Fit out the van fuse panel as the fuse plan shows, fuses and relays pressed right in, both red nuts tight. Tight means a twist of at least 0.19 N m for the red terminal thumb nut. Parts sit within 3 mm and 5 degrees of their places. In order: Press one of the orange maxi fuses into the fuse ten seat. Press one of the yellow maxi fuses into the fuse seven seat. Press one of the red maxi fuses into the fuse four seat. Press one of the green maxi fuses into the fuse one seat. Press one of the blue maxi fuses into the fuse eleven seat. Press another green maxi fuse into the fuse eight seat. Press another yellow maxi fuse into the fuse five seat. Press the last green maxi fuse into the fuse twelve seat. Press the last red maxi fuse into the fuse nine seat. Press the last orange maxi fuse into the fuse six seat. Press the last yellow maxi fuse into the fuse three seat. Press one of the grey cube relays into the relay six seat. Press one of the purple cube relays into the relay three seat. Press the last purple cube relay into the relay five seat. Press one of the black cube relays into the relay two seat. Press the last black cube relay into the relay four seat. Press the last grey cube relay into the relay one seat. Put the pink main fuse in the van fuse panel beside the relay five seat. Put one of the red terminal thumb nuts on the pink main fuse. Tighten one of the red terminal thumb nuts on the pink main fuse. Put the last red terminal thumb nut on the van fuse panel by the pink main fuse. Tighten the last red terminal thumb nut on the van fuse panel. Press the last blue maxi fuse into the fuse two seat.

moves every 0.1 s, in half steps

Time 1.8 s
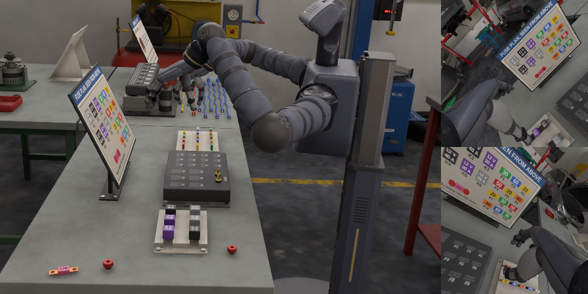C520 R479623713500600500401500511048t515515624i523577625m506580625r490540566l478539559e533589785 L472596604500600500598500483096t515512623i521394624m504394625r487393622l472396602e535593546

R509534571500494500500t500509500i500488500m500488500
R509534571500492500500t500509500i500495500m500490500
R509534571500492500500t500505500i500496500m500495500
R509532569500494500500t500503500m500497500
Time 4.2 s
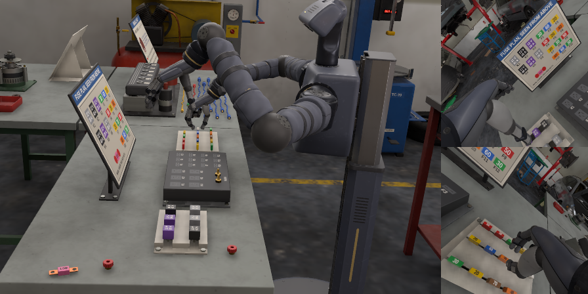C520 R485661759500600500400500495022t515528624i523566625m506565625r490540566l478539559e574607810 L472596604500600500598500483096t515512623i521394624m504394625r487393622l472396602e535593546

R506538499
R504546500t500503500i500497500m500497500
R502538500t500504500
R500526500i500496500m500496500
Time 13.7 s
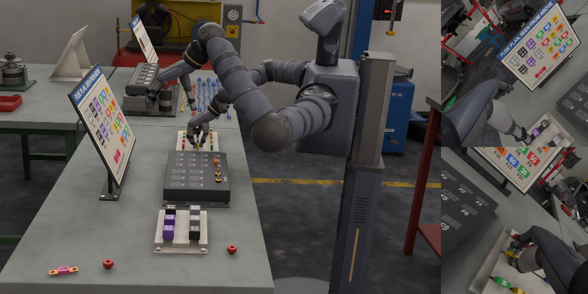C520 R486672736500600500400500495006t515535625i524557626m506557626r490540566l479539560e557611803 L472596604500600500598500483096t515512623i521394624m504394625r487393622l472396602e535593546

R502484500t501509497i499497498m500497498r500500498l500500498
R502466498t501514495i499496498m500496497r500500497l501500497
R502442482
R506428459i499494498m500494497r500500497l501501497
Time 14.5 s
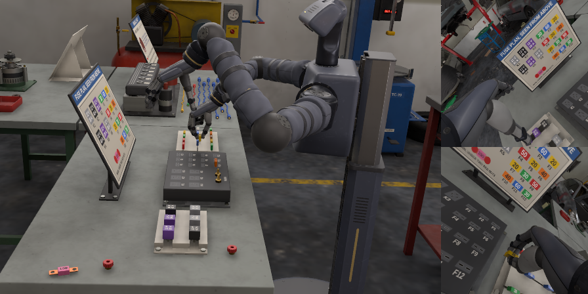C520 R489657716500600500400500495004t515537624i524556626m506556625r490540560l479540554e542607794 L472596604500600500598500483096t515512623i521394624m504394625r487393622l472396602e535593546

R515500392t501512496r500501497l500501498e417504416
R515500392
R514500396
R514502402r500501498l500501498
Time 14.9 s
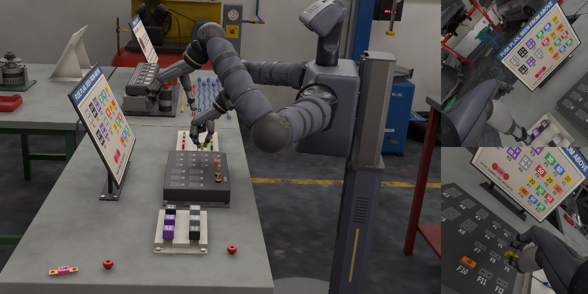C520 R491656695500600500400500495004t515537624i524556626m506556625r490541558l479541553e525608775 L472596604500600500598500483096t515512623i521394624m504394625r487393622l472396602e535593546

R512502418
R510504437
R506508459r499502499
R502510478
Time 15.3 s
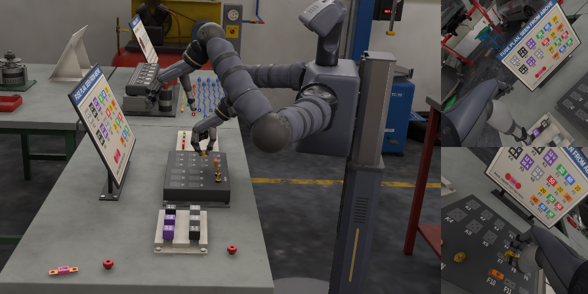C520 R494658678500600501400500495004t515537624i524556626m506556625r490542556l478542551e518609761 L472596604500600500598500483096t515512623i521394624m504394625r487393622l472396602e535593546

R501510490498500500500
R502510498
hold
hold
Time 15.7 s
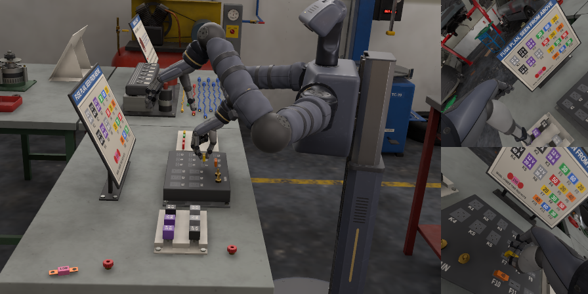C520 R494660677500600500400500495004t515537624i524556626m506556625r490543556l478542551e518611760 L472596604500600500598500483096t515512623i521394624m504394625r487393622l472396602e535593546

hold
R496506502
R494512503500502500500
R496516502
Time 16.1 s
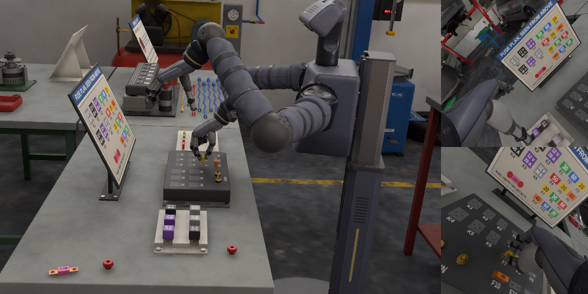C520 R493661677500600500400500496004t515537624i524556626m506556625r490543556l478542551e518611760 L472596604500600500598500483096t515512623i521394624m504394625r487393622l472396602e535593546

R500516500
R502510500
hold
R502504500500500500500
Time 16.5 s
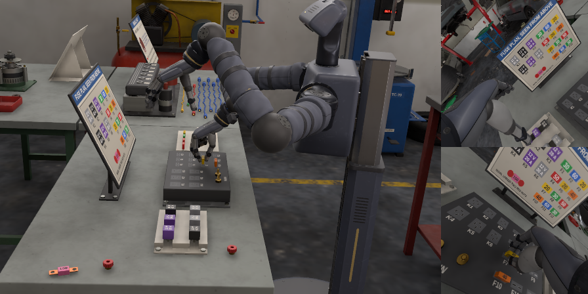C520 R493662677500600500400500496004t515537624i524556626m506556625r490543556l478542551e518612760 L472595604500600500598500483096t515512623i521394624m504394625r487393622l472396602e535593546

hold
R500506500t502515495i498492497m500493497r500500501
R500512500t503524490i497487495m500488494l500500501
R502518502t504530486i496484493m499485492
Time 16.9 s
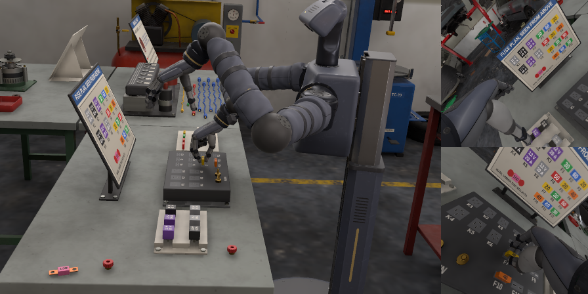C520 R493663677499600500400499496004t515537624i524556626m507556625r490543556l478542551e518613760 L472596604500600500598500483096t515512623i521394624m504394625r487393622l472396602e535593546

R502522502
R502526502t504530486r500500499l501500500
R500528502
R500524502
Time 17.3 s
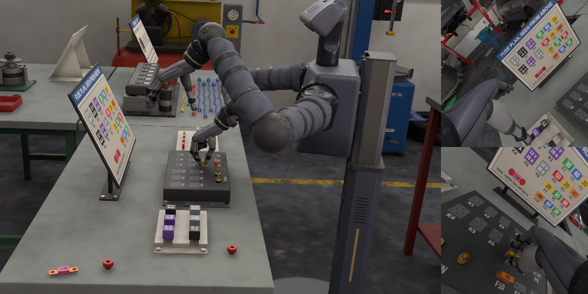C520 R493665677499600499400498496003t514538624i523555625m504555625r490543556l478542551e518614760 L472595604500600500598500483096t515512623i521394624m504394625r487393622l472396602e535593546

hold
hold
hold
R500508502t502516494i499492497m501492497
R500498502t501500500i500499500m500499500
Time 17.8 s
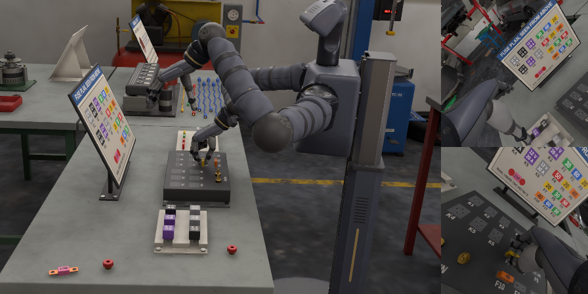C520 R493665677499600499400499496003t514538624i523556625m504556625r490543556l478542551e518614760 L472595604500600500598500483096t515512623i521394624m504394625r487393622l472396602e535593546

R500496502t500498500i500501500m500501500
R500494502t500498500i499503500m499503500
R500484504t500498499i500504499m499504499
R497472510t500493500i500508500m500508500r500499502l500499501
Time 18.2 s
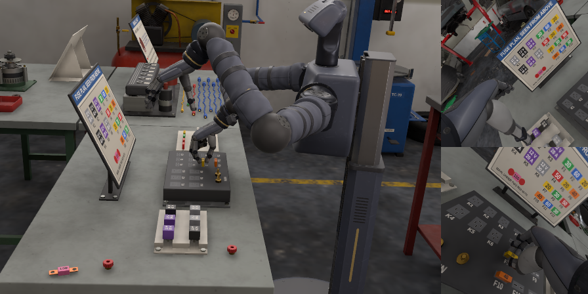C520 R493663677500600500400500496009t514534624i523558625m504559625r490543556l478542551e518612760 L472596604500600500598500483096t515512623i521394624m504394625r487393622l472396602e535593546

R487466533t500494500m501506500r500500504l500500503
R478468561m502504500r500499505l500499504
R470480583r500499503
R467494594m502501500r500497504l501497504
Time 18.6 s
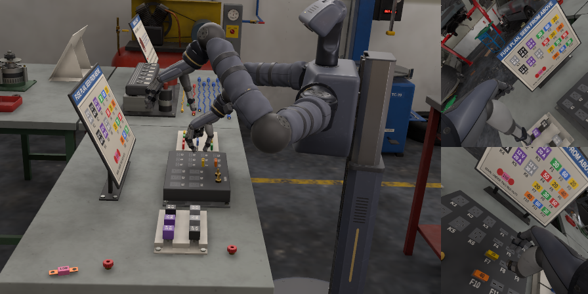C520 R490657686500600500400499496021t514529624i523565626m505564625r490542560l478541555e523608771 L472596604500600500598500483096t515512623i521394624m504394625r487393622l472396602e535593546

R464498596r500498504l501498503
R463500594l501499503
R465500594r500500502
R465500594500498500500r500500502l500500501
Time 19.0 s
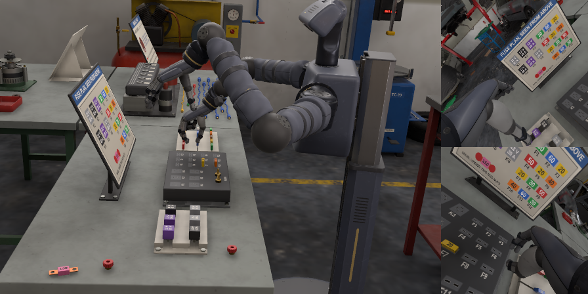C520 R481657710500600500400500496022t514528624i523565626m506565625r490540565l479539559e535606788 L472596604500600500598500483096t515512623i521394624m504394625r487393622l472396602e535593546

R465500594l500500501
R467500592
R472504577
R478508563
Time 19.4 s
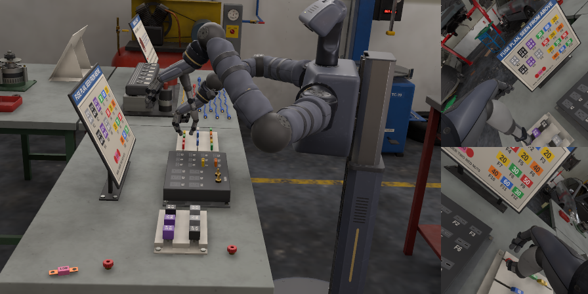C520 R475657727500600500400500495022t514528624i523565626m506565625r490540566l479539559e546605797 L472595604500600500598500483096t515512623i521394624m504394625r487393622l472396602e535593546

R486512540
R492514521
R497512508
R498510502
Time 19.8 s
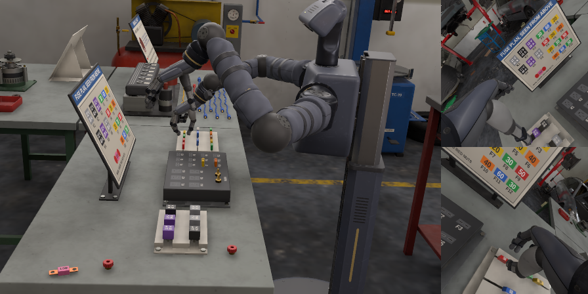C520 R472660735500600500400500495022t514528624i523565626m506565625r490540566l479539559e549606799 L472596604500600500598500483096t515512623i521394624m504394625r487393622l472396602e535593546

R500506500
hold
hold
R502512500
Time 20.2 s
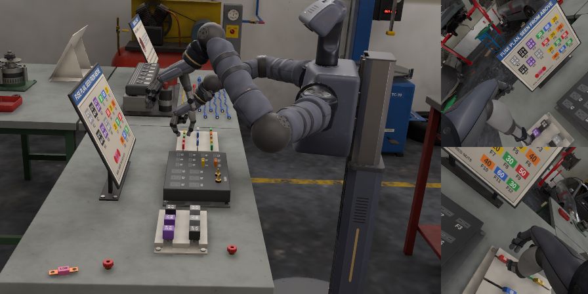C520 R472661735500600500400500495022t514528624i523565626m506565625r490540566l479539559e549606799 L472596604500600500598500483096t515512623i521394624m504394625r487393622l472396602e535593546

R504524500500498500500
R504538500
R502546502t501504500i501497500m500497500
R502540500t501504499i500498499m500499500r500500499
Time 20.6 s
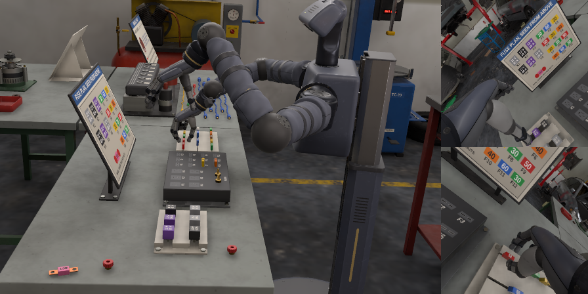C520 R473668735500600500400500494021t515529624i523565626m506565625r490540566l479539559e549610799 L472596604500600500598500483096t515512623i521394624m504394625r487393622l472396602e535593546

R500524500t500503500i500496500m500498500r500501500
R500512500t500504500i500495500m500496500
Ri500496500
Rt500504500i500495500m500496500
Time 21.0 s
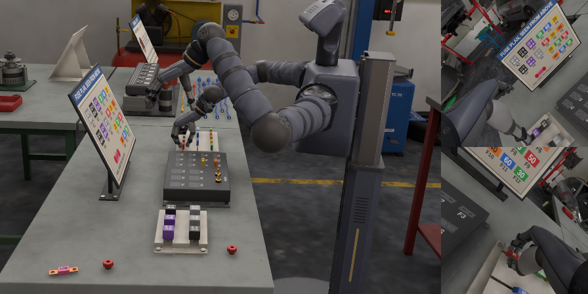C520 R473672735500600500400500494011t515534624i524559625m506561625r490541566l479539560e549611798 L472596604500600500598500483096t515512623i521394624m504394625r487393622l472396602e535593546

R500500500t500504500i500495500m500495500
Ri500495500
R500498500t500499500i500500499m500495500
R502484500t500503499i499498499m500499499
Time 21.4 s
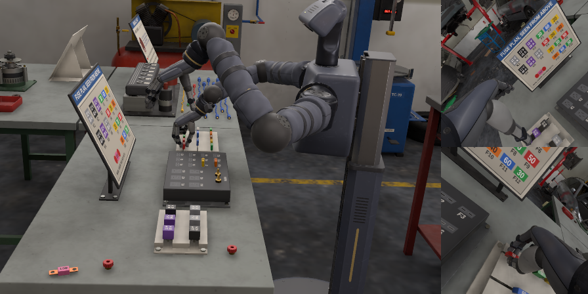C520 R473672735500600500400500494007t515535625i524556626m507557626r490541566l479539560e549611798 L472596604500600500598500483096t515512623i521394624m504394625r487393622l472396602e535593546

R502466496t501509497i499496498m500498498r500500498l500501498
R504442479t501514496i499494499m499497498r500500497l501500497
R508430459t501512496i499494498l501500497
R511444431m499495498r500500497l501501497
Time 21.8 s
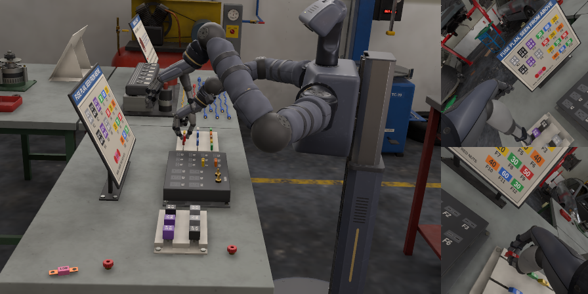C520 R474660731499600500400499494005t515537624i524556626m506557625r490541564l479539557e547607798 L472595604500600500598500483096t515512623i521394624m504394625r487393622l472396602e535593546

R517472408t501510497r500500497l501500498
R520490395l500500498
R517496394r500500497l500500498
R519500392
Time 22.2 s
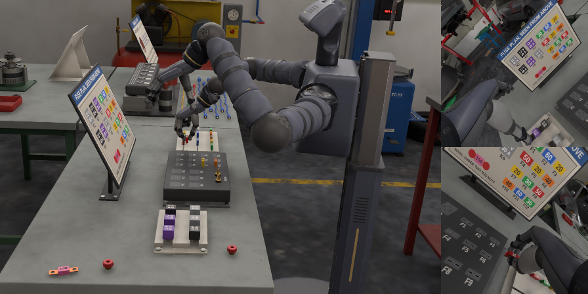C520 R477657709500600500400500494005t515537624i524556625m506557625r490540560l479540554e534607786 L472596604500600500598500483096t515512623i521394624m504394625r487393622l472396602e535593546

R519500393r500501497l500501498
R518500398500502500500
R516500404
R516502418r500501498l500501499
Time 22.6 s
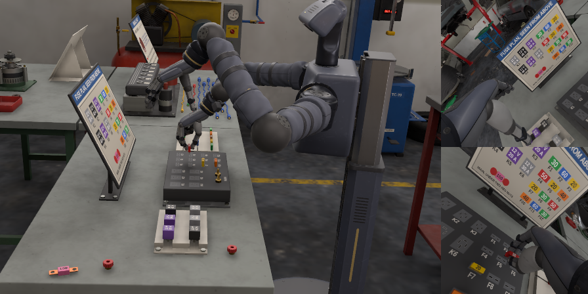C520 R481657687500600500400500495005t515537624i524556625m506557625r490541558l479541552e521608768 L472596604500600500598500483096t515512623i521394624m504394625r487393622l472396602e535593546

R514506436
R508510459
R504510479r499501499l500501499
R501510492
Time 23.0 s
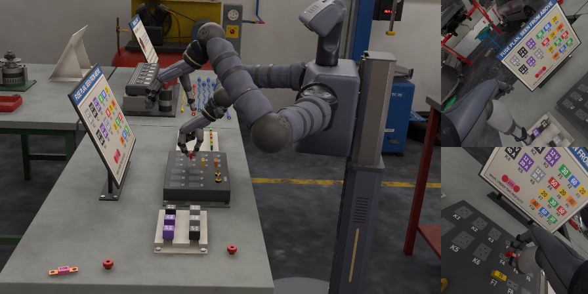C520 R482658677500600500400500495005t515537624i524556625m506557625r490542556l478541551e517609759 L472596604500600500598500483096t515512623i521394624m504394625r487393622l472396602e535593546

R502510498
hold
hold
hold
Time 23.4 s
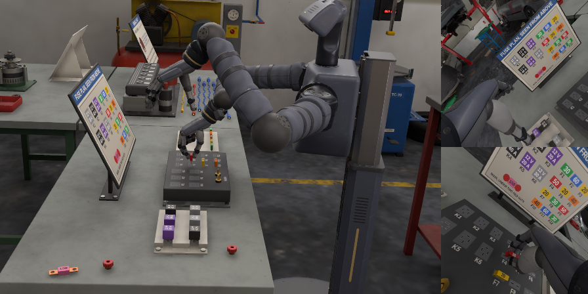C520 R483660676500600500400500495005t515537624i524556625m506557625r490543556l478542551e517610759 L472596604500600500598500483096t515512623i521394624m504394625r487393622l472396602e535593546

R498504500500506500500
R496510498500512502500
R498516498
R500516500500504500500
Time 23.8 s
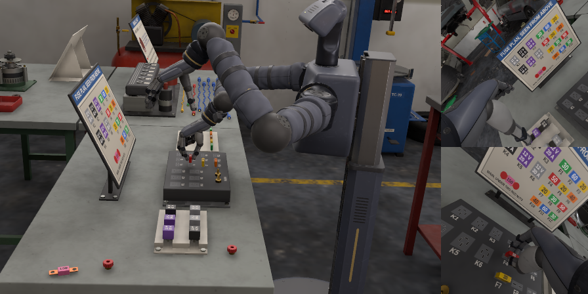C520 R482662676499600500400499500005t515537624i524556625m506557625r490543556l478542551e517611757 L472596604500600500598500483096t515512623i521394624m504394625r487393622l472396602e535593546

hold
hold
R500506500
hold
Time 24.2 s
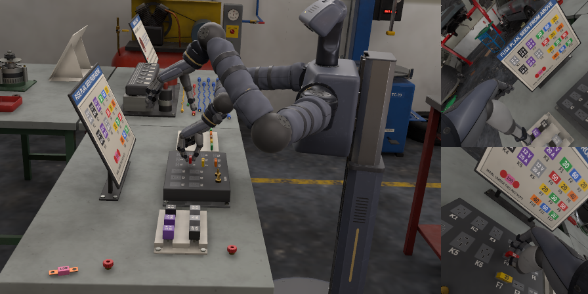C520 R482662676499600500400499501004t515537624i524556625m506557625r490543556l478542551e517612757 L472596604500600500598500483096t515512623i521394624m504394625r487393622l472396602e535593546

Rt502513496i499493498m500494497
R502512502t503523491i498488496m500489495r500500501l501499501
R502518502t504528487i497485494m499486493
R500524502t504528487i496485493
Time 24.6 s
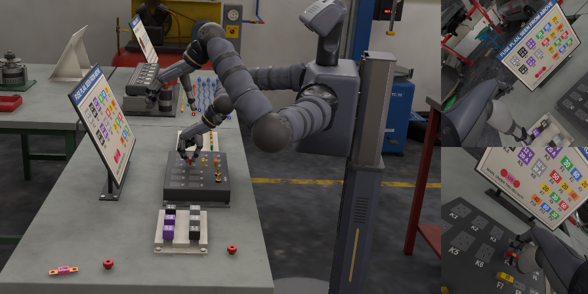C520 R482663676499600500400499501003t515538624i524555626m506556625r490543557l478541551e517612757 L472595604500600500598500483096t515512623i521394624m504394625r487393622l472396602e535593546

R500526500t504529486i496484493m499486493r500501499
R502526502l500500499
R500524502
hold
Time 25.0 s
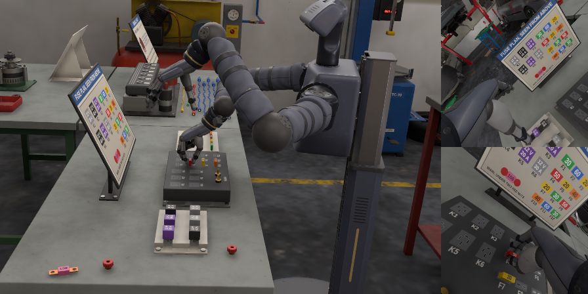C520 R482665676498600499400498501003t514538624i524555625m507556624r490543556l478541551e517613757 L473595604500600500598500483096t515512623i521394624m504394625r487393622l472396602e535593546

hold
hold
R502508500t502515494i498492497m499493497
R502498500t500501500i500500501m500499500
R500496500t500499500i500501500m500501500
